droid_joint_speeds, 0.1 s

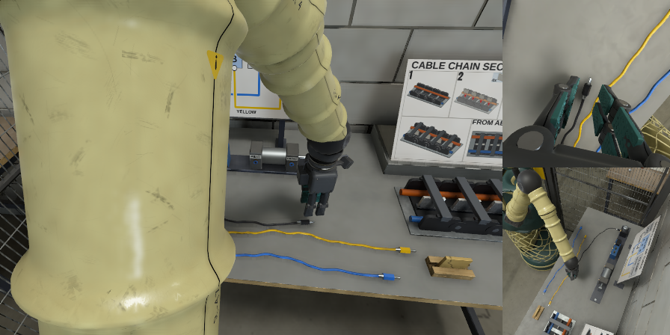R joints 153 4 -30 117 16 -38 47, 588 -483 85, 0 0 -100, -100 -2 0, 32. Torso joints 526. Camera 161 -317 651, 71 -2 -70, -5 -100 -3

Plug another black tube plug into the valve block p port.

[-0.02, 0.07, -0.06, -0.01, -0.02, 0.01, -0.05, 0.71, 0.000]
